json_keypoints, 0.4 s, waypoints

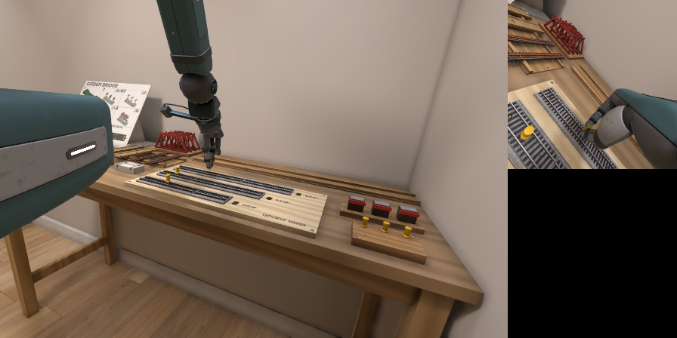R 194 576 49, 1 2 -100, 25 97 2, 0, tips 15 37 124, 16 55 125, 7 45 63. Base. Camera 280 -81 226, 6 96 -27, 100 -4 8
{"arm": {"points": [193.1, 573.1, 168.6, 191.2, 566.0, 48.4, 196.2, 585.4, 48.9], "thumb": [15.1, 36.8, 123.6], "index": [16.2, 54.6, 125.4], "middle": [6.7, 45.4, 62.7]}, "base": [0.0, 0.0, 0.000]}

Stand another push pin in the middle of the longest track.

{"arm": {"points": [188.3, 570.1, 165.2, 187.0, 567.3, 44.8, 192.0, 586.6, 46.0], "thumb": [16.7, 48.2, 119.7], "index": [18.2, 41.8, 120.4], "middle": [6.7, 45.3, 62.5]}}
